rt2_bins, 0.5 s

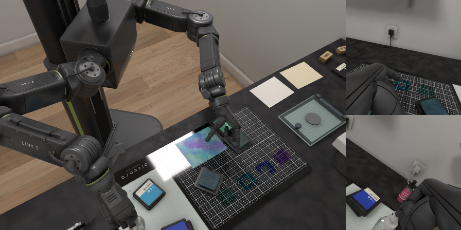R 330 -578 152, 25 0 -97, 70 -70 17, 0, tips 18 37 68, 15 37 104, 5 37 63, -8 34 56, -19 33 50. L 520 -291 97, -16 -72 -68, -98 22 0, 58, tips 13 8 104, 13 -87 104, 6 -37 63, -8 -34 55, -18 -33 50. Camera 473 -802 863, -13 60 -79, 98 21 0

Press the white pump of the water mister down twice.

0 127 128 125 128 128 128 255 128 128 128 128 129 129 128 128 128 128 128 128 128 128 128 128 128 128 128 128 128 74 128 128 128 128 128 128 128 128 128 128 128 128 128 128 128
